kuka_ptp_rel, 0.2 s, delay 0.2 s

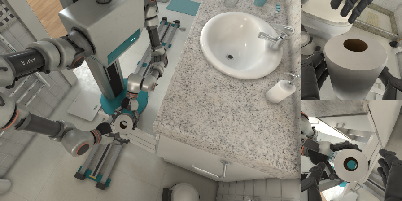R joints -25 134 -38 137 38 32 144, 357 -329 597, 14 71 -69, 62 -61 -50, 120, tips 0 -70 145, 23 68 147, 0 68 146, -23 68 146. L joints 25 -8 -62 102 -156 72 -79, 327 -285 517, 19 -72 -67, -89 -41 18, 90, tips 0 56 145, 23 -51 146, 0 -51 146, -23 -51 146. Torso joints 507. Base. Camera 623 -460 1323, -28 40 -87, 82 58 0

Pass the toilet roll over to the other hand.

R: GRIP(120.3)
L: PTP_REL {A1 0.04, A2 0.00, A3 0.03, A4 -0.33, A5 0.10, A6 -0.27, A7 -0.14}
L: GRIP(75.1)
